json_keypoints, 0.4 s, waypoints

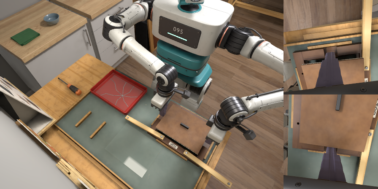R 407 105 62, 0 1 -100, 100 0 0, 0. L 406 335 62, 0 -2 -100, 100 1 0, 0. Base. Camera 800 295 798, -46 -37 -81, -59 80 -2
{"right": {"points": [406.7, 102.9, 181.7, 396.9, 104.7, 61.7, 416.9, 104.7, 61.8]}, "left": {"points": [406.4, 337.0, 181.8, 416.1, 335.0, 61.8, 396.1, 334.8, 61.8]}, "base": [0.0, 0.0, 0.000]}

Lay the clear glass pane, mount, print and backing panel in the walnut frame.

{"right": {"points": [410.9, 101.5, 183.3, 400.9, 105.0, 63.3, 421.1, 105.0, 63.3]}, "left": {"points": [410.5, 331.5, 183.3, 420.3, 328.1, 63.3, 400.3, 327.9, 63.4]}}
